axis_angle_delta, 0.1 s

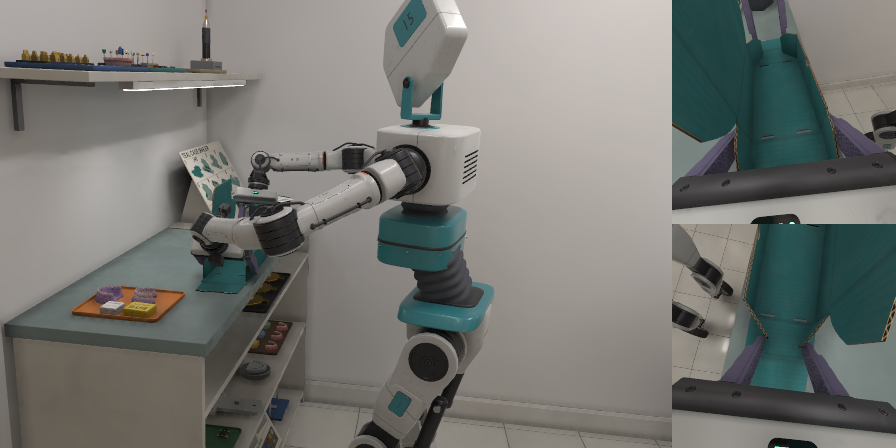R 605 -75 25, -11 41 -91, 95 31 2, 66. L 523 164 21, 22 -76 -61, -96 -27 -1, 120. Base. Camera -356 1538 547, 38 -90 -24, -92 -40 4

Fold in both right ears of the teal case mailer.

right position: -0.5 1.1 0.1; rotation: 0.36 -0.93 0.00 5.4; gripper: 5.6
left position: 0.0 0.0 -0.2; rotation: 0.41 0.91 0.10 0.4; gripper: 11.8
base: 0.0 0.0 0.0
